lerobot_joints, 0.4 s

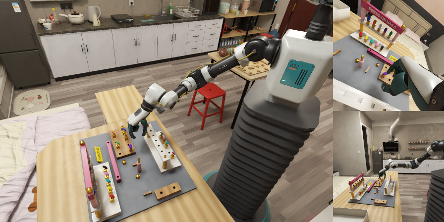R joints 4 47 96 30 -66 41, 469 -508 132, 5 10 -99, 85 -52 -1, 19, tips 15 21 125, 15 68 125, 6 44 74, -10 40 66, -21 39 59. Torso joints 452. Base. Camera 949 -52 801, -66 -42 -62, -57 82 5
{"j1.pos": 4.3, "j2.pos": 47.5, "j3.pos": 96.3, "j4.pos": 30.1, "j5.pos": -65.8, "j6.pos": 41.1, "grip.pos": 20, "thumb_x.pos": 15.0, "thumb_y.pos": 21.4, "thumb_z.pos": 124.5, "index_x.pos": 15.5, "index_y.pos": 68.2, "index_z.pos": 125.4, "middle_x.pos": 6.2, "middle_y.pos": 43.5, "middle_z.pos": 74.1, "ring_x.pos": -9.6, "ring_y.pos": 39.9, "ring_z.pos": 66.0, "little_x.pos": -21.0, "little_y.pos": 38.8, "little_z.pos": 59.3, "t1.pos": 452.1, "forward.pos": 0.0, "left.pos": 0.0, "turn_left.pos": 0.0}

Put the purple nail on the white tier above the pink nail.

{"j1.pos": 12.0, "j2.pos": 42.8, "j3.pos": 82.2, "j4.pos": 31.0, "j5.pos": -60.0, "j6.pos": 31.5, "grip.pos": 15, "thumb_x.pos": 15.3, "thumb_y.pos": 25.9, "thumb_z.pos": 124.2, "index_x.pos": 14.8, "index_y.pos": 67.6, "index_z.pos": 125.1, "middle_x.pos": 6.0, "middle_y.pos": 43.5, "middle_z.pos": 74.8, "ring_x.pos": -9.8, "ring_y.pos": 39.9, "ring_z.pos": 66.7, "little_x.pos": -21.2, "little_y.pos": 39.3, "little_z.pos": 59.1, "t1.pos": 452.1, "forward.pos": 0.1, "left.pos": 0.0, "turn_left.pos": 0.0}
